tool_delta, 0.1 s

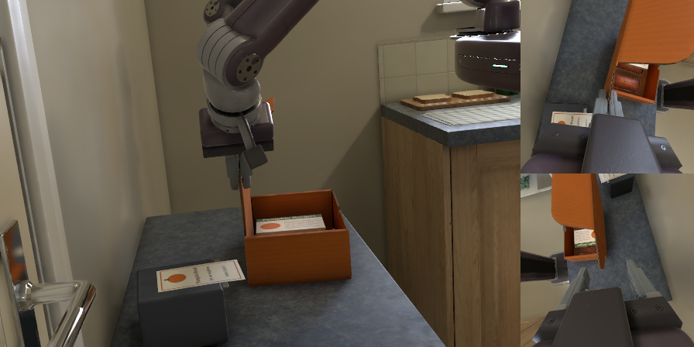R -69 155 1249, 4 81 -59, -100 0 -6, 70. L -49 212 899, -5 81 58, 100 0 9, 6. Base. Camera 398, -2 23 97, 100 9 0

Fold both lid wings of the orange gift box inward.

R500483516496499505500 L500500500500500500494 B500500500
